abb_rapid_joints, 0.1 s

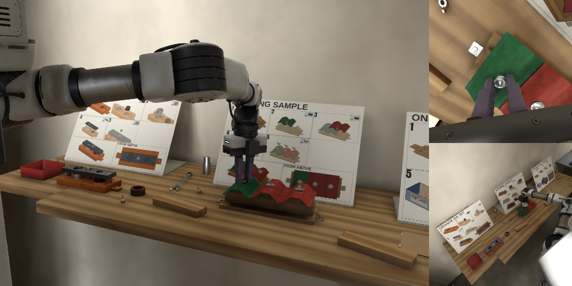R joints 71 100 -102 91 -79 78 -42, 736 -249 77, 0 0 -100, 86 -51 0, 19. Torso joints 670. Base. Camera -138 -675 396, 84 50 -22, 52 -86 3
MoveAbsJ [70.9,100.4,-102.0,90.8,-79.4,78.1,-41.8], vmax, fine, tool0;
g_MoveTo 18.6;
Set_torso [670.3];
Set_base [0.0,0.0,0.0];

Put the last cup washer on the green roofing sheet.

MoveAbsJ [70.8,100.3,-102.1,90.7,-79.4,78.1,-41.9], vmax, fine, tool0;
g_MoveTo 29.5;
Set_base [-0.1,0.0,0.0];
